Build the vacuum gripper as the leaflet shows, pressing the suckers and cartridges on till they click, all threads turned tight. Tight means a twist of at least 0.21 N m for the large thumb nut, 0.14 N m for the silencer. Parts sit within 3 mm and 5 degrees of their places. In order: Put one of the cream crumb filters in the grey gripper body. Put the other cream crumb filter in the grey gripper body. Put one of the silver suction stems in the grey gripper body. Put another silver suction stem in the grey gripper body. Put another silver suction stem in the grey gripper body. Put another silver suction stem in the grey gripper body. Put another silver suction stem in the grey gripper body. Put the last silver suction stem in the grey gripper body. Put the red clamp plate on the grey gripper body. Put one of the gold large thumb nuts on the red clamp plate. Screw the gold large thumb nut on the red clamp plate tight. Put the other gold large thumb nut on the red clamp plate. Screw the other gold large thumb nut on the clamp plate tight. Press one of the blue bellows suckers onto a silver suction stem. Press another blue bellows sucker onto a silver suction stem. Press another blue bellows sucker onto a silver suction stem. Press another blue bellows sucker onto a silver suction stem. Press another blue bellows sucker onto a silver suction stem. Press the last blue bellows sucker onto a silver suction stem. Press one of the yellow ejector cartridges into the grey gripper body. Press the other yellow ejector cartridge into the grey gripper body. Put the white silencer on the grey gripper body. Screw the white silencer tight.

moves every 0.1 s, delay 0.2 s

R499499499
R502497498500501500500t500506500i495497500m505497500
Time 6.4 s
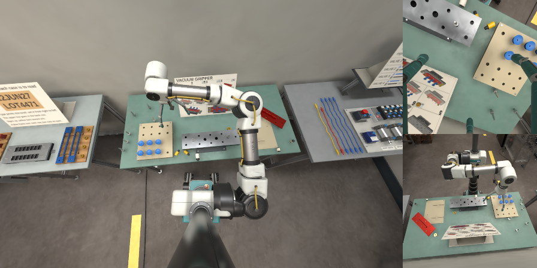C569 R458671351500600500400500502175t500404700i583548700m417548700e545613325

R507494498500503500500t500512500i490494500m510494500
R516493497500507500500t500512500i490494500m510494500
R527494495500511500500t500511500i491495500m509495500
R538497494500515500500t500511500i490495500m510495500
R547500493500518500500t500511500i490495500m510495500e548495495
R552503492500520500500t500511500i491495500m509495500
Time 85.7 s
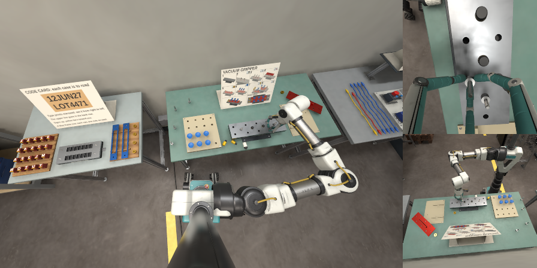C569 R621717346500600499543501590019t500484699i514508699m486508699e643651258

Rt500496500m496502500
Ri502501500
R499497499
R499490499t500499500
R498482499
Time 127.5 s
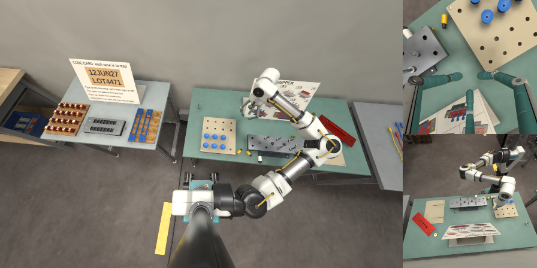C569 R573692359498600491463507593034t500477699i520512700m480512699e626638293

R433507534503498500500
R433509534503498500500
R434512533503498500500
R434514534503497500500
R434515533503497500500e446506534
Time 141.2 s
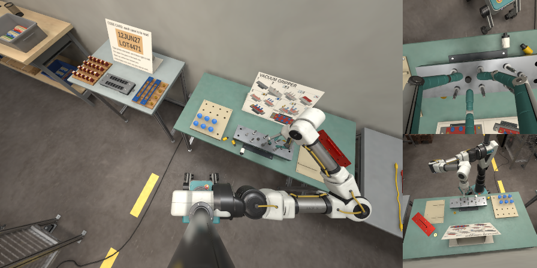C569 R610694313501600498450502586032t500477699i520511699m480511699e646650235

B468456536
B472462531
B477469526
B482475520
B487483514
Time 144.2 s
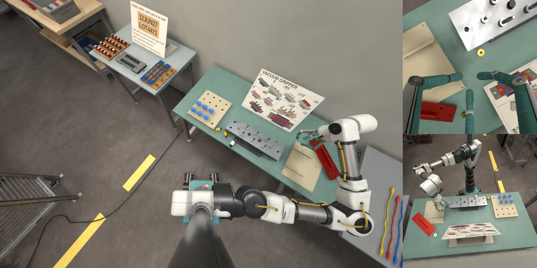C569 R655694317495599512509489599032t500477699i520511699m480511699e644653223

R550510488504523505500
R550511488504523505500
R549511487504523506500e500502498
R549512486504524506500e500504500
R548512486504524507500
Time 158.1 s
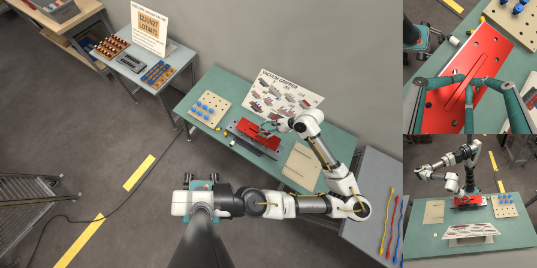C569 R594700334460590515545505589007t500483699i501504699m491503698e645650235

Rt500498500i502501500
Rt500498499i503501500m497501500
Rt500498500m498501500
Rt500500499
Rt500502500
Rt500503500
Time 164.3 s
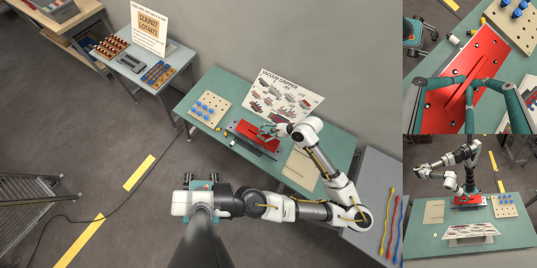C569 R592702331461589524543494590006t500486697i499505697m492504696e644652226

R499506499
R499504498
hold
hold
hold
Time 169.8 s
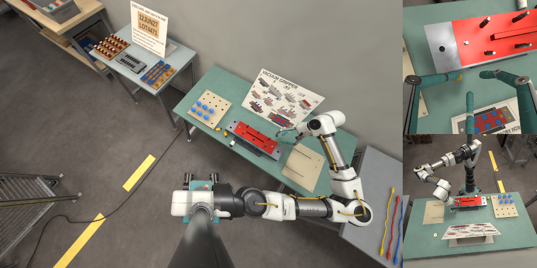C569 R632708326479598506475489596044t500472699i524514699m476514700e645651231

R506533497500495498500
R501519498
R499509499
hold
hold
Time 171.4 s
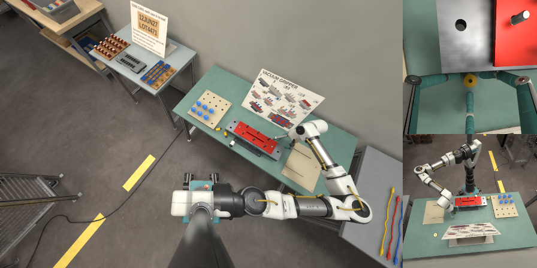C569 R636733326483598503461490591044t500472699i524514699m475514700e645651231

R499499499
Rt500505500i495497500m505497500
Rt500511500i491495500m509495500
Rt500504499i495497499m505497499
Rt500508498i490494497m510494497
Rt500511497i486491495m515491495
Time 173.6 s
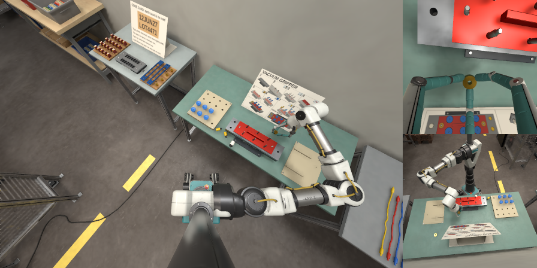C569 R627715341483599501448490585022t500482698i515509699m485509699e644651248

R433468521500483500500
R431473517500483500500
R428476513500483501500
R426483508500483501500e484491540
R426490502500484501500e484492536
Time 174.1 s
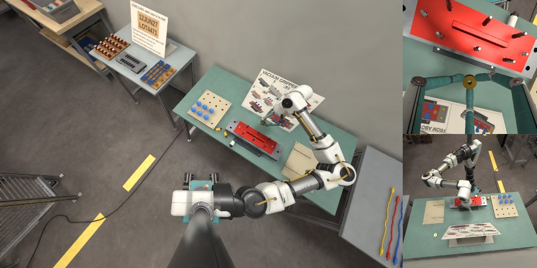C569 R602702351484599497429491570022t500482698i515509699m485509699e640648266

R431500494500486501500e486495529
R439509487500489501500e490500520
R454515484500493501500
R470516484500496501500
R484511488
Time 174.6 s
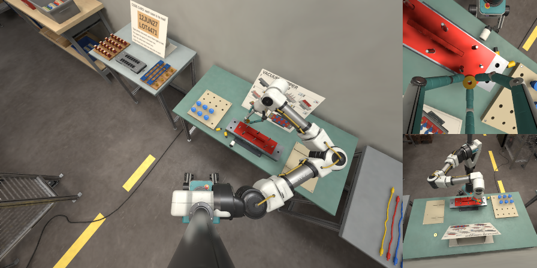C569 R575699351485599494416490554022t500482698i515509699m485509699e635645280

R493506493
hold
hold
hold
hold
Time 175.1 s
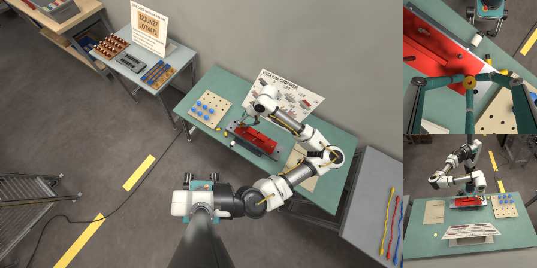C569 R567704347484598493414490551022t500482698i515509699m485509699e634646281

R498503498
R498508498500500499500
R498511498
R499511499
R499511499
R499511499i487494496m513494496
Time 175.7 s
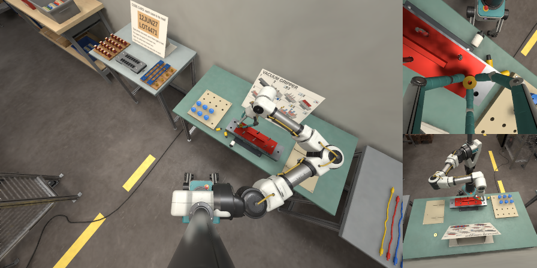C569 R567707347485599493414490551022t500482698i515509699m485509699e634647281

R498508499
hold
hold
R498501499t500506498i491495497m510495497
Rt500502499i497498499m504498499
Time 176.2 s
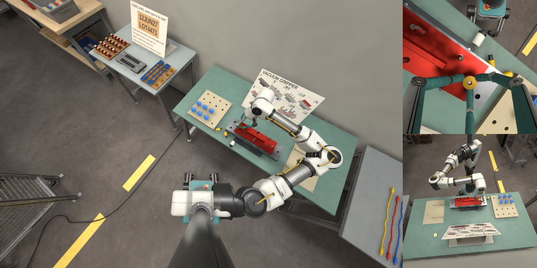C569 R567710347485599493414490551022t500482698i515509699m485509699e635648281

Rt500499500i501500500m499500500
Rt500499500i501501500m499501500
Rt500498500i501501500m498501500
Ri502501500m498501500
R499497499t500499500m499501500
R499492499i501501500
R499487499i501501500m499501500
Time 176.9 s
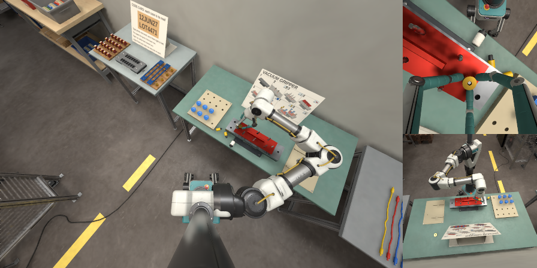C569 R567711347485599493414490551027t500479698i517510699m482510699e634648281

R498486498502502496500t500499500i502501500
R497488498503505493500t500498501
R497491498504507490500m499501500
R497494498504507489500
R497497498504506490500
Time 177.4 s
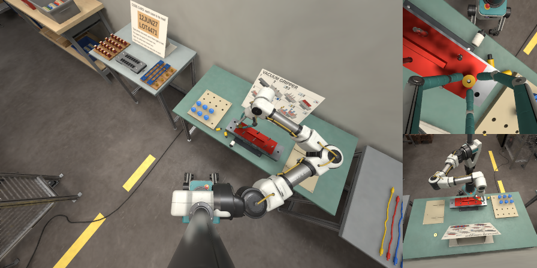C569 R567707347487599495415492552031t500478699i519511699m481511699e634647282

R497499498503504493500
R498500498502503496500
hold
hold
hold
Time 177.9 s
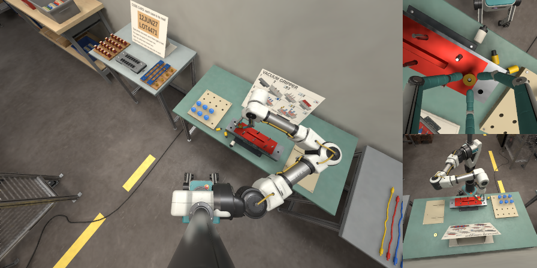C569 R567706347499600500419499558033t500477699i520511699m480512699e633646284

hold
R499498499
R499497499500496499500t500502500i499499500m501499500
R499497500500478499500t500508500i494496500m506496500e500499500
R499498500500458500500t500501500i499500500m501499500
R499499499500442500500t500512496i485491495m515491495
R499499499500434500500t500502500i499500500m501499500e501502498
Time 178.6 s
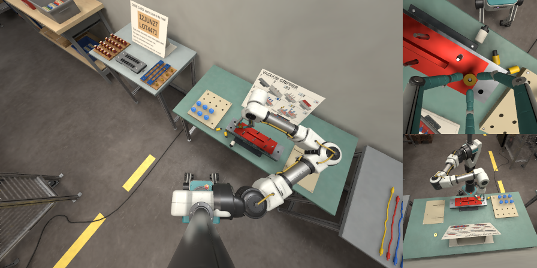C569 R567706347500600500416500554029t500480699i518510699m482511699e633646285

R499499499500432500500t500503501i499499501m502499501
R499498499500431500500t500499502i502501503m498501503
R499499499500431500500t500509497i489493496m512494496
R499499499501431500500t500527488i467481483m533481483e501501498
R499499499501431500500t500501500i498499500m502499500
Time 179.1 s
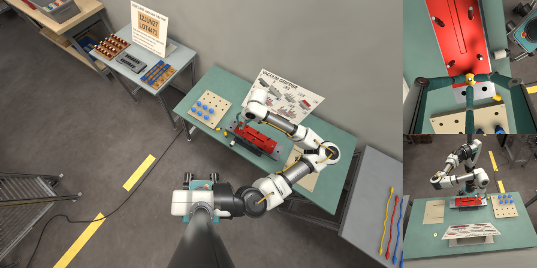C569 R567707348500600500404500471017t500485699i513508699m487507699e633647285

R499498498501431500500t500501501i497499500m503498500
R499498498500430500500t500493504i506505504m493504504
R499499499500430500500
R499499499500430500500e501503499
R498499499501431500500t500499500
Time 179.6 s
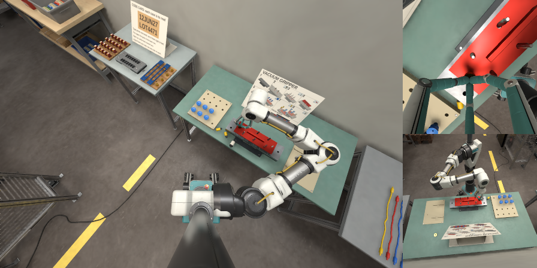C569 R567706347500600500469500405001t500492698i506503697m494503698e633648285

R498499499501431500500i501500500
R499499499501436500500
R499502499
R499506499500487500500e501502498
R499506499500522500500e501498497
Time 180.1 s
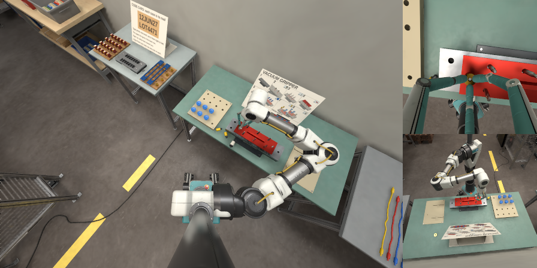C569 R567706347500600500560500420012t500487699i511506699m489506700e633648285

R499503499500548500500
R499503499500565500500
R499503499499572500500
R499503499499574500500
R499503499499575500500i499502501m498499501e501498498
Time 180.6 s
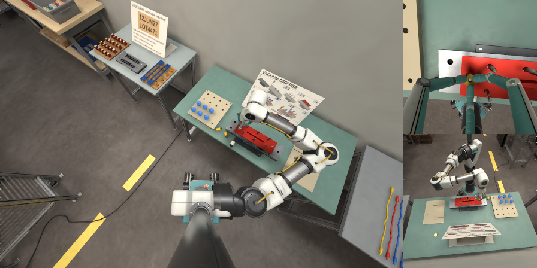C569 R567707348500600500541501409012t500488699i511505699m490507699e633649285

R499503499500575500500
R499503499500575500500
R499503499500575500500
R499503499499575500500i499503501m498499501
R499503499499575500500t500499501e501498498
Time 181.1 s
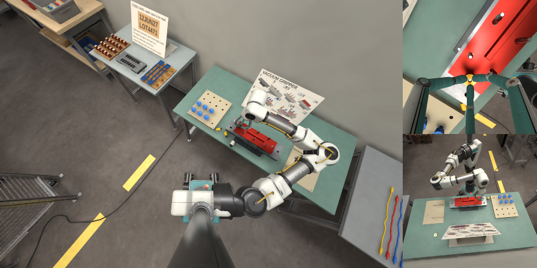C569 R567708348500600500443500418011t500488699i511505699m490507699e633648285

R499503499499575500500m497499501
R499503499500575500500
R499504499500576500500
R499504499500576500500i500503501e501500498
R499504499499575500500e501498498
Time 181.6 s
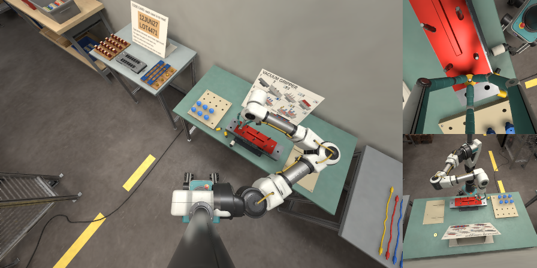C569 R567708348500600500400500506011t500488700i511505699m490506699e633647285

R499504499499575500500i500504501
R499504499500575500500
R499504499500575500500
R499504499500575500500e502501497
R499504499500575500500e502500497
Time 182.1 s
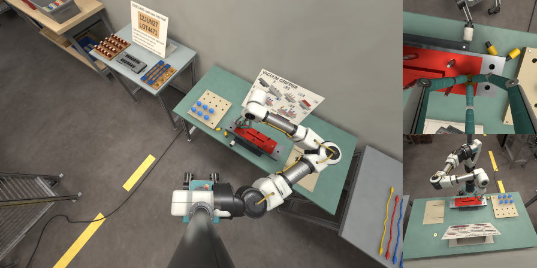C569 R567708348500600500454500589011t500488700i510506699m489506699e633646285

R499504499500575500500e502499497
R499504499500575500500e502500497
R500504499500575500500i502503501e502498496
R500504499500576500500
R499504499500576500500
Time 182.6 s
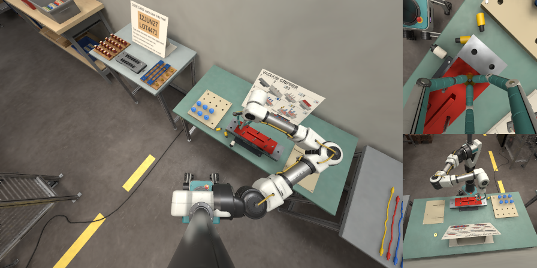C569 R567707348500600500552500586012t500488700i510507699m489506699e633645285

R499504499500575500500
R499504499500571500500
R499504499500552500500t500498500
R499504499500530500500i503502501m498500501
R499504499500513500500
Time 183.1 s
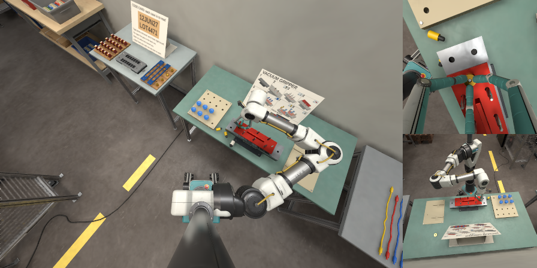C569 R567708348500600500600500500012t500488700i510507699m489506699e633645285

Rt500501500
hold
Ri503502502
R499502499500499500500i504501502
R499499499499496500500e502496497
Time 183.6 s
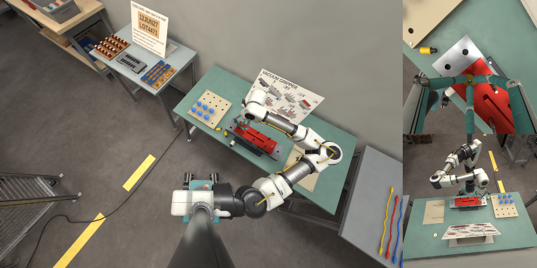C569 R567708348500600500597500474012t500487700i510507699m489507699e633645285

R499498499499483500500
R499498499500462500500
R499498498500443500500
R499498498500432500500m501500500
R499498498500428500500i498499499e501502498
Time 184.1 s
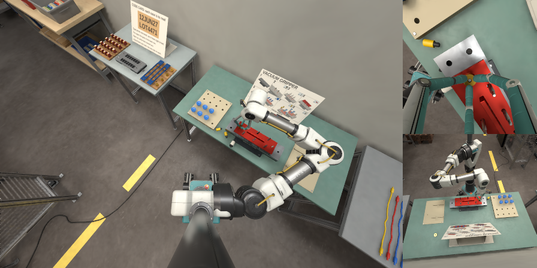C569 R567707348500600500600500499015t500487700i513508701m487506700e633644285

R499499499500426500500m502501499
R499499499500426500500
R499499499500426500500i499499499
R499499500500426500500
R499499499500425500500e501503499
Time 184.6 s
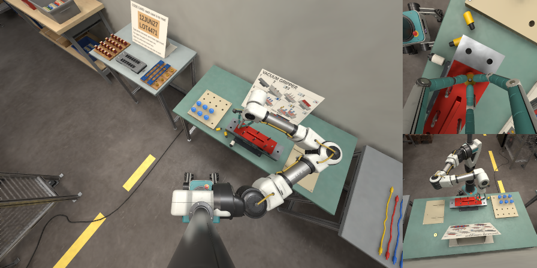C569 R567708348500600500555500584013t500487700i512507700m489507699e633645285

R499499499500425500500
R499498499500425500500
R499498499500426500500e501501498
R498499499500426500500
R498499499500426500500
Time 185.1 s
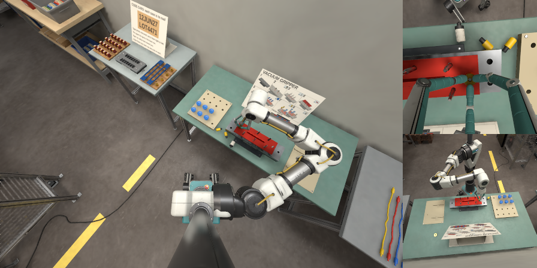C569 R567706347500600500456500590012t500487700i511506699m489507699e633646284

R498500499500426500500
R499499499500426500500e501504499
R499499499500426500500
R499498499501425500500
R499499499501425500500e501502498
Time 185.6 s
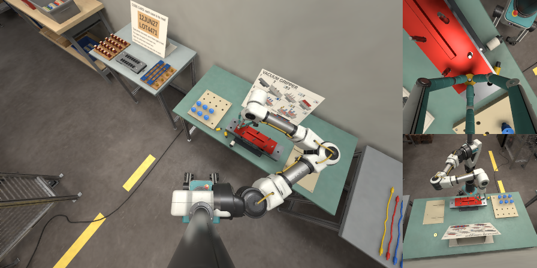C569 R567707347500600500400500508012t500487700i511506699m489507699e633647285

R499499499501425500500
R499499499500426499500
R499498499500426499500
R499499499500426500500e501501498
R499499499500426500500
